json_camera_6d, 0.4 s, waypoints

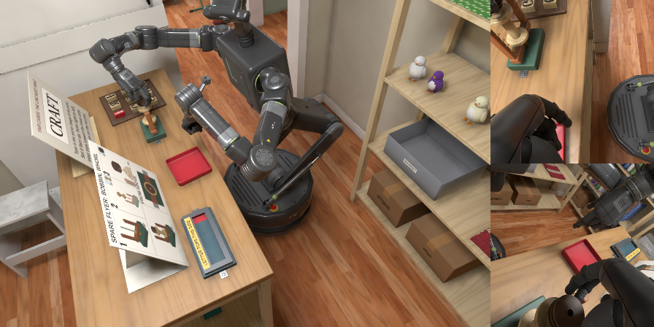R -411 -252 1410, 9 66 75, 81 39 -44, 51, tips 15 14 125, 24 80 126, 6 80 125, -10 40 66, -21 39 59. L -143 -125 1330, 53 56 64, 71 13 -70, 52, tips 15 -1 125, 15 -92 126, 6 -44 74, -10 -41 66, -21 -39 59. Base. Camera 1852, -8 -66 -75
{"right": {"position": [-0.411, -0.252, 1.410], "rotation": [0.575, -0.646, 0.501, 0.813, 0.386, -0.436], "gripper": 0.051, "thumb": [0.015, 0.014, 0.125], "index": [0.024, 0.080, 0.126], "middle": [0.006, 0.080, 0.125], "ring": [-0.010, 0.040, 0.066], "little": [-0.021, 0.039, 0.059]}, "left": {"position": [-0.143, -0.125, 1.330], "rotation": [0.473, -0.818, 0.328, 0.707, 0.129, -0.695], "gripper": 0.052, "thumb": [0.015, -0.001, 0.125], "index": [0.015, -0.092, 0.126], "middle": [0.006, -0.044, 0.074], "ring": [-0.010, -0.041, 0.066], "little": [-0.021, -0.039, 0.059]}, "base": [0.000, 0.000, 0.000]}

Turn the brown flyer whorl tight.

{"right": {"position": [-0.411, -0.253, 1.410], "rotation": [0.565, -0.653, 0.505, 0.820, 0.379, -0.428], "gripper": 0.049, "thumb": [0.015, 0.015, 0.125], "index": [0.024, 0.078, 0.126], "middle": [0.006, 0.079, 0.125], "ring": [-0.010, 0.040, 0.066], "little": [-0.021, 0.039, 0.059]}, "left": {"position": [-0.142, -0.126, 1.331], "rotation": [0.473, -0.818, 0.328, 0.707, 0.130, -0.695], "gripper": 0.052, "thumb": [0.015, -0.001, 0.125], "index": [0.015, -0.092, 0.126], "middle": [0.006, -0.043, 0.074], "ring": [-0.010, -0.041, 0.066], "little": [-0.021, -0.039, 0.060]}, "base": [0.000, 0.000, 0.000]}
